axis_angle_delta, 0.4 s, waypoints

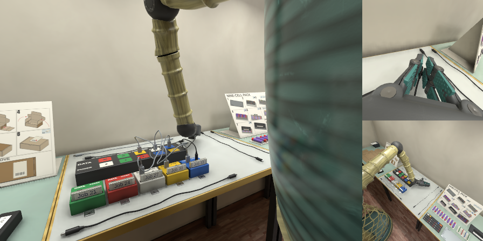R 718 -607 839, 37 -87 -31, -92 -39 0, 11. Base. Camera 153 178 1096, 65 -74 -20, -75 -66 -2

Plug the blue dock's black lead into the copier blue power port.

position: -0.4 3.4 13.7; rotation: 0.83 0.30 -0.48 10.9; gripper: 0.0
base: 0.0 0.0 0.0
